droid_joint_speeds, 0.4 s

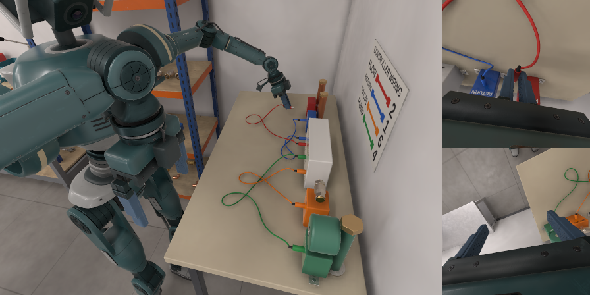R joints 116 49 -93 116 -67 97 -112, 375 -180 352, 0 0 -100, 0 100 0, 110. L joints 51 87 -81 70 112 -37 -25, 413 649 72, 44 1 -90, -6 100 -1, 10. Torso joints 493. Base. Camera 606 -385 663, -37 69 -62, 90 42 -8

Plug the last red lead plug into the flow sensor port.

[0.00, 0.00, 0.00, 0.01, 0.00, 0.00, 0.00, 0.00, 0.30, -0.35, -0.29, -0.64, 0.20, -0.09, -0.12, 1.00, 0.000, 0.000, 0.000, 0.000]
